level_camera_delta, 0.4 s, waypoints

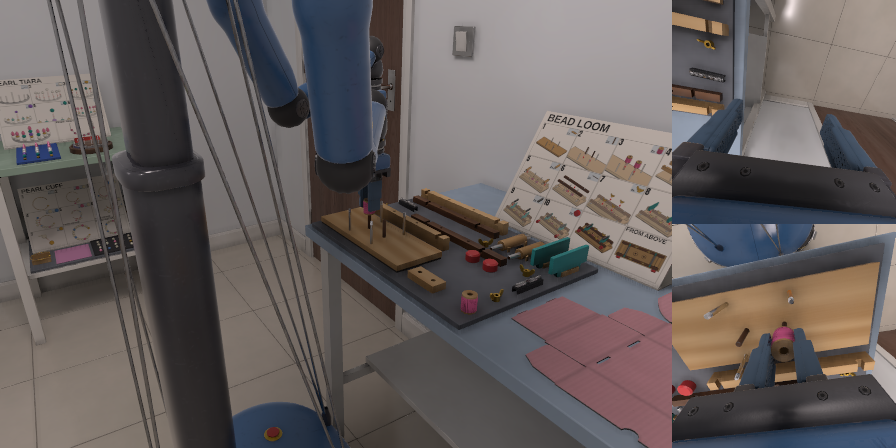R 69 422 1117, 0 100 0, -51 0 86, 26. L 87 330 1429, 0 100 0, -51 0 86, 94. Base. Camera 515, -1 39 92, 100 2 0

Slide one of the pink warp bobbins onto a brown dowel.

R500502500500500500474 L500500500 B500500500
